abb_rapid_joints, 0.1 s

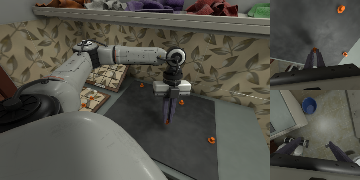R joints 135 61 -117 102 -67 98 -142, 419 -336 219, 0 0 -100, 0 -100 0, 128. L joints 85 62 -84 105 -78 89 100, 414 267 64, -13 -20 -97, 84 -54 0, 12. Torso joints 314. Base. Head 56 38. Camera 118 72 476, 44 65 -62, 83 -56 0
T_ROB_R: MoveAbsJ [134.5,61.0,-117.3,102.4,-67.4,98.1,-141.9], vmax, fine, tool0;
T_ROB_R: g_MoveTo 128.0;
T_ROB_L: MoveAbsJ [85.0,62.4,-84.3,104.7,-78.3,89.3,99.8], vmax, fine, tool0;
T_ROB_L: g_MoveTo 11.9;
Set_torso [314.0];
Set_base [0.0,0.0,0.0];
Set_head [56.0,38.0];

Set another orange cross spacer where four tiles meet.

T_ROB_R: MoveAbsJ [134.6,61.0,-117.3,102.4,-67.4,98.1,-141.9], vmax, fine, tool0;
T_ROB_L: MoveAbsJ [85.4,69.1,-83.1,107.4,-76.9,92.0,93.9], vmax, fine, tool0;
T_ROB_L: g_MoveTo 7.9;
Set_base [-0.1,0.0,0.0];
